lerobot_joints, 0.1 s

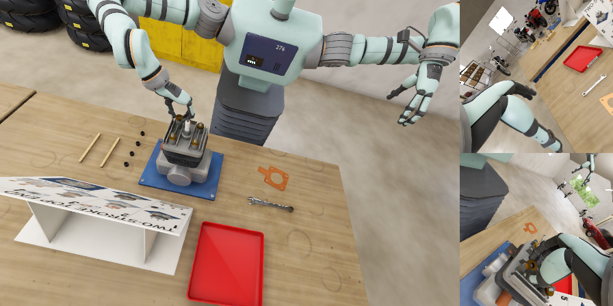R joints 85 86 -69 108 -72 76 103, 451 -225 229, 0 0 -100, 0 100 0, 16, tips 13 24 104, 20 53 105, 5 53 104. L joints 136 112 -89 127 -111 101 -167, 391 328 397, 0 0 -100, -100 0 0, 81, tips 13 10 103, 18 -89 104, 3 -90 105. Torso joints 209. Base. Camera 868 -106 665, -60 8 -79, -14 97 20
{"right_j1.pos": 85.1, "right_j2.pos": 85.6, "right_j3.pos": -68.6, "right_j4.pos": 108.1, "right_j5.pos": -71.5, "right_j6.pos": 76.1, "right_j7.pos": 103.5, "right_grip.pos": 20, "right_thumb_x.pos": 12.6, "right_thumb_y.pos": 24.0, "right_thumb_z.pos": 103.7, "right_index_x.pos": 19.9, "right_index_y.pos": 52.8, "right_index_z.pos": 104.9, "right_middle_x.pos": 5.0, "right_middle_y.pos": 53.4, "right_middle_z.pos": 104.2, "left_j1.pos": 136.1, "left_j2.pos": 112.0, "left_j3.pos": -88.6, "left_j4.pos": 126.8, "left_j5.pos": -111.1, "left_j6.pos": 100.6, "left_j7.pos": -167.1, "left_grip.pos": 100, "left_thumb_x.pos": 12.7, "left_thumb_y.pos": 10.3, "left_thumb_z.pos": 103.3, "left_index_x.pos": 17.8, "left_index_y.pos": -89.0, "left_index_z.pos": 104.3, "left_middle_x.pos": 3.4, "left_middle_y.pos": -89.5, "left_middle_z.pos": 105.2, "t1.pos": 209.5, "forward.pos": 0.0, "left.pos": 0.0, "turn_left.pos": 0.0}

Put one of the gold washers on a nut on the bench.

{"right_j1.pos": 86.6, "right_j2.pos": 85.7, "right_j3.pos": -68.0, "right_j4.pos": 107.5, "right_j5.pos": -71.4, "right_j6.pos": 78.1, "right_j7.pos": 103.5, "right_grip.pos": 17, "right_thumb_x.pos": 12.7, "right_thumb_y.pos": 25.7, "right_thumb_z.pos": 103.7, "right_index_x.pos": 19.9, "right_index_y.pos": 50.8, "right_index_z.pos": 104.9, "right_middle_x.pos": 4.8, "right_middle_y.pos": 52.9, "right_middle_z.pos": 104.0, "left_j1.pos": 136.1, "left_j2.pos": 112.0, "left_j3.pos": -88.6, "left_j4.pos": 126.8, "left_j5.pos": -111.1, "left_j6.pos": 100.5, "left_j7.pos": -167.0, "left_grip.pos": 100, "left_thumb_x.pos": 12.7, "left_thumb_y.pos": 10.3, "left_thumb_z.pos": 103.3, "left_index_x.pos": 17.8, "left_index_y.pos": -89.0, "left_index_z.pos": 104.3, "left_middle_x.pos": 3.4, "left_middle_y.pos": -89.5, "left_middle_z.pos": 105.2, "t1.pos": 209.5, "forward.pos": 0.0, "left.pos": 0.0, "turn_left.pos": 0.0}
